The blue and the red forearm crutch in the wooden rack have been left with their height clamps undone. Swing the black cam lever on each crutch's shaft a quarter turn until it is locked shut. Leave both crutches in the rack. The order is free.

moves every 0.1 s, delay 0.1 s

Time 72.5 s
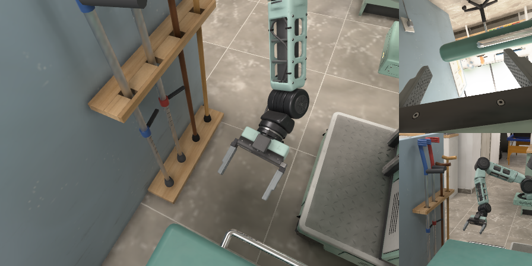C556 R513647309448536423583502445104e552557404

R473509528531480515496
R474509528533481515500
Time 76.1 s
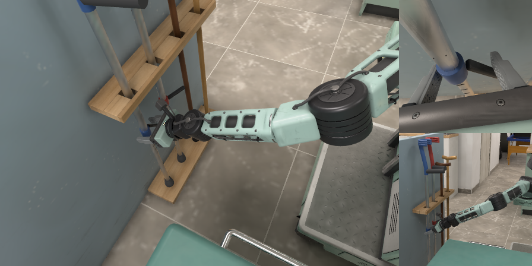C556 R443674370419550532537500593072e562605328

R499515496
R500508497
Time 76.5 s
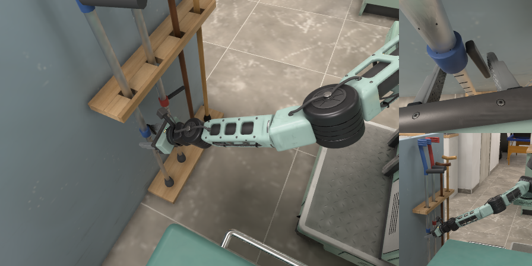C556 R442681368419550532537500593062e562611329

R501499500500500500464
hold
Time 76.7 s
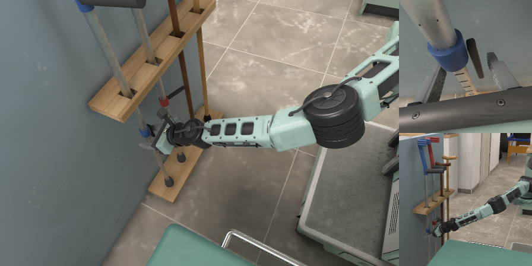C556 R442681368419550532537500593062e562611329

hold
hold
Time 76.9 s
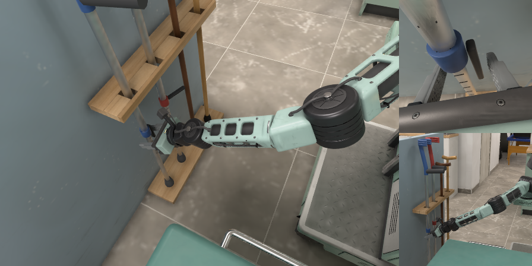C556 R443681368419550532537500593048e562611329

hold
hold
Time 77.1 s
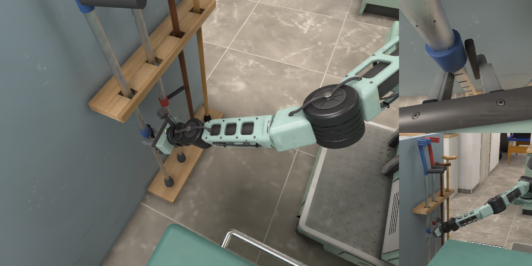C556 R443681369420550532537500593035e562611329

hold
hold
R500499499500500500519
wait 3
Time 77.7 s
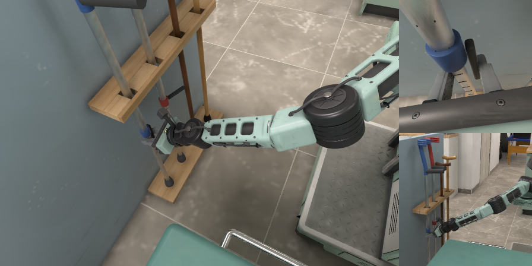C556 R443681368420550532537500593037e562611329

hold
hold
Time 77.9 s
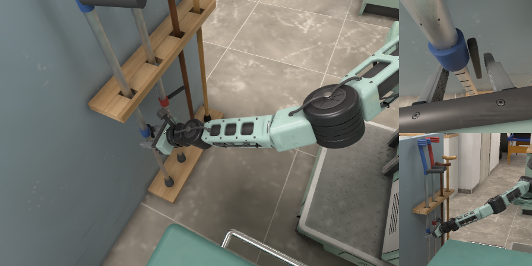C556 R442681368419550532537500593054e562611329

R504496499500500500521
R512491496
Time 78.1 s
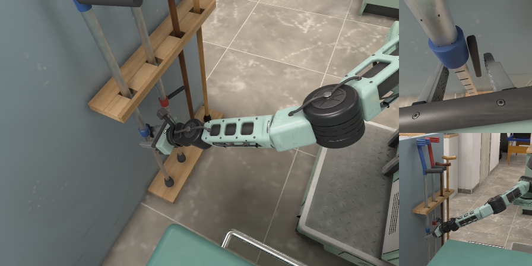C556 R443681368420550532537500593068e562610329

R521485492500500500509
R530481490
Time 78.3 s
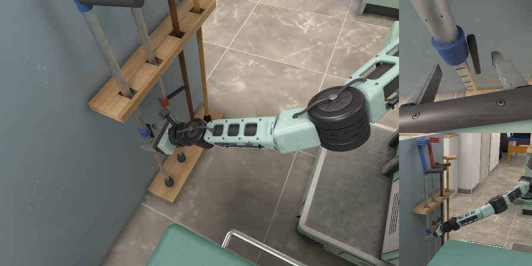C556 R444680367419550532537500593075e563610327

R533477493500504500508
R534477501500510500500
